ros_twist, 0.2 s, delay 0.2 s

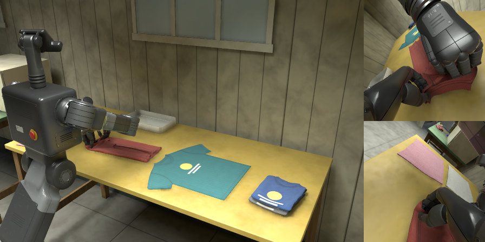R 357 207 19, 0 -8 -100, 2 100 -8, 4, tips 15 36 125, 21 58 125, 4 52 126, -12 57 121, -28 54 110. L 480 234 18, 1 -6 -100, -15 99 -6, 7, tips 15 -34 125, 21 -57 126, 4 -56 126, -13 -49 122, -28 -53 110. Base. Camera -735 -1254 905, 74 55 -39, 59 -81 -2

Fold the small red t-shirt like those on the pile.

right_twist: {linear: {x: 0.000, y: -0.006, z: -0.004}, angular: {x: 0.00, y: 0.00, z: 0.00}}
right_gripper: {position: 0.001}
right_thumb: {thumb_x: -0.001, thumb_y: 0.020, thumb_z: 0.000}
right_index: {index_x: 0.000, index_y: -0.015, index_z: -0.001}
right_middle: {middle_x: 0.000, middle_y: -0.005, middle_z: -0.001}
right_ring: {ring_x: 0.000, ring_y: -0.015, ring_z: 0.000}
right_little: {little_x: 0.000, little_y: 0.000, little_z: 0.000}
left_twist: {linear: {x: 0.001, y: -0.006, z: 0.000}, angular: {x: 0.00, y: 0.00, z: 0.00}}
left_gripper: {position: 0.000}
left_thumb: {thumb_x: 0.000, thumb_y: 0.011, thumb_z: 0.000}
left_index: {index_x: 0.001, index_y: 0.015, index_z: -0.003}
left_middle: {middle_x: -0.001, middle_y: 0.016, middle_z: 0.000}
left_ring: {ring_x: 0.000, ring_y: 0.000, ring_z: 0.000}
left_little: {little_x: 0.000, little_y: 0.000, little_z: 0.000}
cmd_vel: {linear: {x: 0.000, y: 0.000}, angular: {z: 0.00}}
